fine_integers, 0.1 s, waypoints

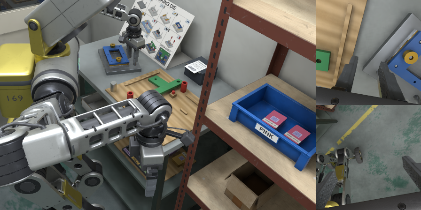R 275 -375 316, 0 0 -100, 0 -100 0, 110. L 341 463 105, 0 0 -100, -55 84 0, 35. Base. Camera 153 -895 985, 19 74 -65, 98 -16 10
27527,-37530,31646,31412,4,0,11000,34141,46335,10501,-9003,30090,51,3529,0,0,0

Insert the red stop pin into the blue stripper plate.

27618,-37435,31652,31414,3,-1,11000,37611,42099,10556,-8533,30220,20,3529,-4,0,2
